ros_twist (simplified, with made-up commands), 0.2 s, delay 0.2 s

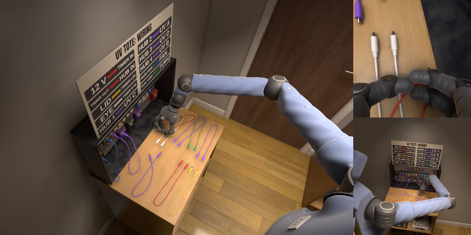R 876 -163 11, 8 36 -93, 99 7 12, 0, tips 0 -9 158, 15 5 159, -15 8 159. Base. Camera 311 341 1132, 41 -45 -79, -68 -73 7

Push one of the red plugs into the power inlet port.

twist: {linear: {x: -0.003, y: 0.001, z: 0.091}, angular: {x: 0.00, y: 0.00, z: 0.00}}
gripper: {position: 0.000}
thumb: {thumb_x: 0.000, thumb_y: 0.000, thumb_z: 0.000}
index: {index_x: 0.000, index_y: 0.000, index_z: 0.000}
middle: {middle_x: 0.000, middle_y: 0.000, middle_z: 0.000}
cmd_vel: {linear: {x: 0.000, y: 0.000}, angular: {z: 0.00}}
